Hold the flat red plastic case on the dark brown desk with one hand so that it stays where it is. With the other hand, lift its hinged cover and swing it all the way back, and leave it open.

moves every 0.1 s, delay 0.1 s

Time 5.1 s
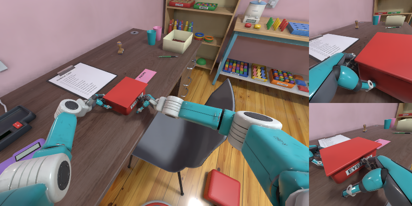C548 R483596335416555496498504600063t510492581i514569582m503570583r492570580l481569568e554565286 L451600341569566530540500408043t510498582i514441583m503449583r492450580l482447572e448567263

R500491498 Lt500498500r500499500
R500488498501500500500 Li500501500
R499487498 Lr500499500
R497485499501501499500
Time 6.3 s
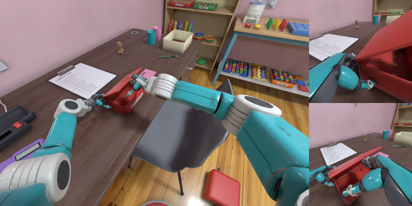C548 R476576338419559502502499600063t510492581i514569582m503570583r492570580l481569568e551558291 L450600341569566530540500408040t510496582i514442583m503450583r492451580l482450572e448567263

R479484509502501498500 Li500501500r500501500
R478487509502501498500e473488508
R478489509503502498500e472488507 Lt501498500l500501500
R479492510503502498500 Li500501500r500501500
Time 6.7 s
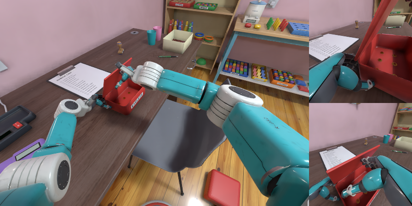C548 R467570343421561506504496600063t510492581i514569582m503570583r492570580l481569568e542554295 L450600341569566530540500408039t509496582i514443583m503450583r492452580l482451572e448567263

R479495509502501498500 Lm500502499
R480498508502501498500 Lt500498500
R482500508 L501498496
R485501507502501499500 Lm500502500
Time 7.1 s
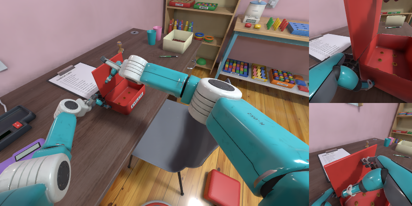C548 R458569347423563509505493600063t510492581i514569582m503570583r492570580l481569568e530550296 L451600341569566530540500408038t510495582i514444583m503451583r492453580l482452572e448567263

R487502505 Lt500498500l500501500
R489503503501501499500 Li500501500r500501500
R492503502 L501498497t500498500m500502500
R496501500
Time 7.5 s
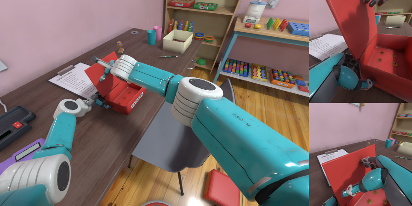C548 R452570351424564511506491599063t510492581i514570582m503570583r492570580l481569568e520548294 L450600341569566530540500408037t510494582i514444583m503452583r492453580l481452572e448568263

R499500499 Li500501500
Lt500499500i500499500m500499500r500497500l500497500
R502500497501500499500 Lt500502500i500498500m500493500r500491500l500492500
R502499496 Lt500503500i500496500m500490500r500489500l501490500
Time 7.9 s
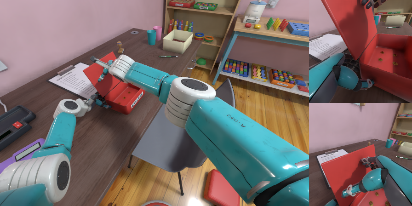C548 R451570352424564511506491599063t510492581i514569582m503570583r492570580l481569568e516548293 L450600341569566530540500408036t510494582i514445583m502452583r492452580l481451572e448567263

Lm500491500r500490500
L501498496
Ll500497499
hold
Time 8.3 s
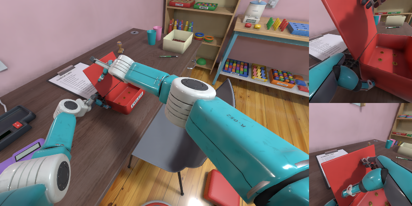C548 R451570352424564511506490599063t510492581i514569582m503570583r492570580l481569568e516548293 L450600341569566530540500408045t510497582i514441583m502442583r492441580l482442572e448568263

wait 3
L502498497
L503498496
hold
hold
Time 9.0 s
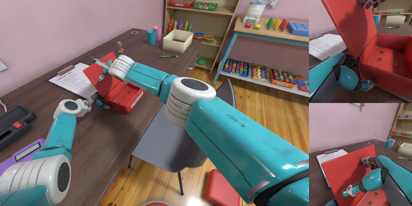C548 R451570352424564511506490599063t510492581i514569582m503570583r492570580l481569568e517548293 L451600340569566530540500408046t510497582i514441583m502442583r492441580l482440572e448568262

hold
R511497491500500501500 L496495495501498500500t500511499i500491499m500489499r500489500l500494497
R522495485499500501500 L490493492501496500500
R531494479 L486491488500495500500
